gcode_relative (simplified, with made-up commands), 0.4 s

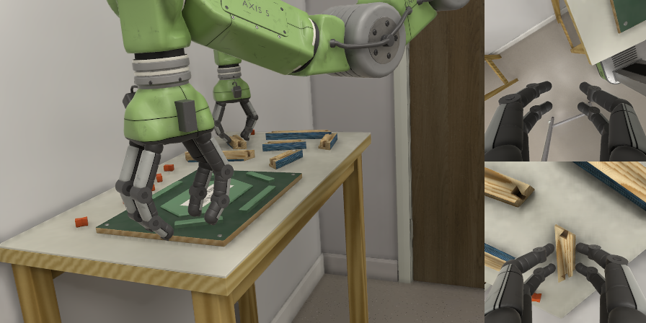R 582 -226 28, 0 0 -100, 77 63 0, 32, tips 18 -24 147, 18 24 147, -18 24 147, -18 -24 147. L 272 532 115, 0 0 -100, -47 -88 0, 42, tips 18 29 147, 18 -29 146, -18 -29 146, -18 29 146. Base. Camera -62 1024 326, 44 -86 -25, -90 -43 -9

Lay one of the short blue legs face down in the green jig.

T1 G91 G1 X-0.1 Y0.1 Z-1.5 A0.0 B0.0 C0.0 S8.9
T1 M100 (thumb) 0.0 2.0 0.0
T1 M100 (index) 0.0 -2.7 0.0
T1 M100 (middle) 0.0 -2.8 0.0
T1 M100 (ring) 0.0 2.7 0.0
T2 G91 G1 X0.0 Y0.0 Z0.0 A0.0 B0.0 C0.0 S42.3
